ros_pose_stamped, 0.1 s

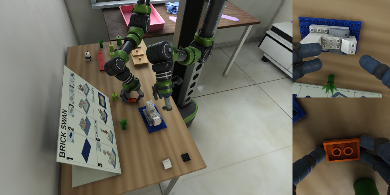R 464 142 766, 1 0 -100, 78 -63 1, 45, tips 0 -30 144, 12 32 146, -12 32 146. L 422 330 890, 0 0 -100, 26 97 0, 46, tips 0 31 130, 12 -31 131, -12 -31 132. Base. Camera 750 649 1464, -39 -52 -76, -81 58 2
right_pose: {position: {x: 0.4636, y: 0.1424, z: 0.7660}, orientation: {x: 0.902, y: 0.431, z: 0.005, w: 0.001}}
right_gripper: {position: 0.0448}
right_thumb: {thumb_x: 0.0000, thumb_y: -0.0297, thumb_z: 0.1444}
right_index: {index_x: 0.0115, index_y: 0.0320, index_z: 0.1462}
right_middle: {middle_x: -0.0115, middle_y: 0.0322, middle_z: 0.1460}
left_pose: {position: {x: 0.4220, y: 0.3296, z: 0.8903}, orientation: {x: 0.131, y: 0.991, z: -0.002, w: 0.001}}
left_gripper: {position: 0.0457}
left_thumb: {thumb_x: 0.0000, thumb_y: 0.0314, thumb_z: 0.1303}
left_index: {index_x: 0.0115, index_y: -0.0312, index_z: 0.1314}
left_middle: {middle_x: -0.0115, middle_y: -0.0314, middle_z: 0.1318}
base: {forward: 0.0000, left: 0.0000, turn_left: 0.000}

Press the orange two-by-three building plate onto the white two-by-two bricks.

right_pose: {position: {x: 0.4632, y: 0.1426, z: 0.7652}, orientation: {x: 0.902, y: 0.431, z: 0.004, w: 0.000}}
right_gripper: {position: 0.0284}
right_thumb: {thumb_x: 0.0000, thumb_y: -0.0181, thumb_z: 0.1423}
right_index: {index_x: 0.0115, index_y: 0.0197, index_z: 0.1441}
right_middle: {middle_x: -0.0115, middle_y: 0.0208, middle_z: 0.1439}
left_pose: {position: {x: 0.4220, y: 0.3298, z: 0.8904}, orientation: {x: 0.131, y: 0.991, z: -0.002, w: 0.001}}
left_gripper: {position: 0.0397}
left_thumb: {thumb_x: 0.0000, thumb_y: 0.0260, thumb_z: 0.1282}
left_index: {index_x: 0.0115, index_y: -0.0271, index_z: 0.1295}
left_middle: {middle_x: -0.0115, middle_y: -0.0293, middle_z: 0.1309}
